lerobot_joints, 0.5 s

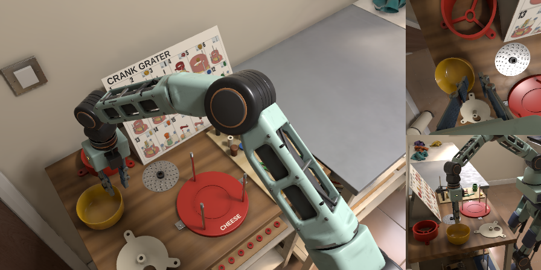R joints 2 52 33 74 -24 60 30, 609 201 94, -1 9 -100, 3 -100 -9, 31. Torso joints 395. Base. Camera 48 268 889, 54 -35 -77, -59 -81 -5
{"j1.pos": 2.1, "j2.pos": 52.2, "j3.pos": 33.1, "j4.pos": 73.5, "j5.pos": -24.0, "j6.pos": 60.1, "j7.pos": 30.0, "grip.pos": 23, "t1.pos": 395.1, "forward.pos": 0.0, "left.pos": 0.0, "turn_left.pos": 0.0}

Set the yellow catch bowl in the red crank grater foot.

{"j1.pos": 1.8, "j2.pos": 53.3, "j3.pos": 32.7, "j4.pos": 72.3, "j5.pos": -24.3, "j6.pos": 59.7, "j7.pos": 29.7, "grip.pos": 23, "t1.pos": 395.1, "forward.pos": 0.0, "left.pos": -0.1, "turn_left.pos": 0.0}
